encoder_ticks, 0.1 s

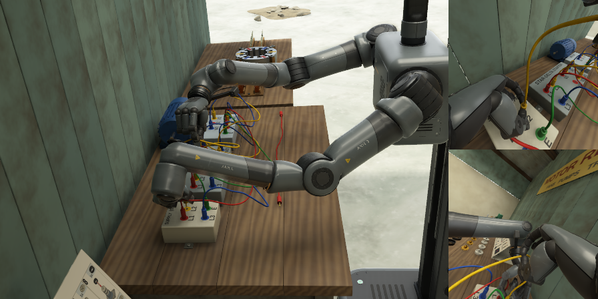R joints 73 12 -41 69 93 -44 -23, 624 250 244, 0 60 -80, 25 77 58, 0, tips 17 40 107, 24 49 108, 6 45 63, -14 43 56. L joints 50 29 10 56 64 -98 -9, 665 274 90, -39 -52 -76, -88 46 14, 1, tips 16 -33 107, 25 -56 109, 6 -45 63, -13 -42 57. Torso joints 595. Base. Camera 361 1353 814, 15 -87 -47, -99 -12 -10
2880,2184,1576,2827,3105,1544,1785,0,17,40,107,24,49,108,6,45,63,-14,43,56,2617,2374,2157,2684,2774,931,1951,1,16,-33,107,25,-56,109,6,-45,63,-13,-42,57,595,0,0,2048

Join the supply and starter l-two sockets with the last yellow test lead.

2880,2184,1576,2826,3105,1544,1784,0,18,48,103,23,42,104,6,45,63,-13,43,56,2616,2369,2156,2689,2772,933,1956,0,21,-56,94,23,-34,92,6,-45,64,-13,-43,57,595,0,0,2048
